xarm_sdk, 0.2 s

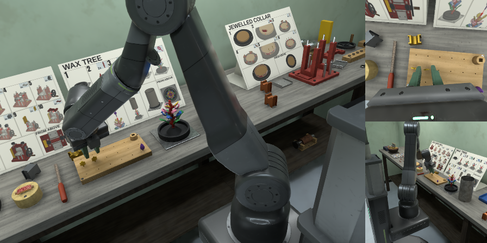R 477 320 62, 37 7 -93, 19 -98 0, 25. Base. Camera -280 338 584, 76 -35 -54, -47 -88 -10
arm.set_servo_cartesian([477.1, 320.4, 61.7, -180.0, -22.1, 11.2])
arm.set_gripper_position(193)
base.move(0.0, 0.0, 0.0)

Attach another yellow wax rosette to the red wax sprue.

arm.set_servo_cartesian([477.4, 320.2, 48.0, -179.9, -22.1, 11.2])
base.move(0.0, 0.1, 0.0)
